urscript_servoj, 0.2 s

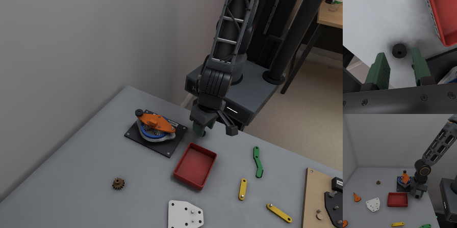R joints -19 14 137 -1 29 -63, 349 99 43, 0 -1 -100, 99 -12 0, 38. Torso joints 450. Base. Camera 758 279 566, -54 -41 -74, -65 76 5
servoj([-0.3347, 0.2521, 2.3867, -0.0156, 0.5110, -1.1022])
rq_move(152)
set_torso([0.450])
set_base([0.000, 0.000, 0.0000])

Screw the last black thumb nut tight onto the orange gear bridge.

servoj([-0.3351, 0.2550, 2.3874, -0.0160, 0.5066, -1.1000])
set_base([0.000, 0.000, 0.0001])
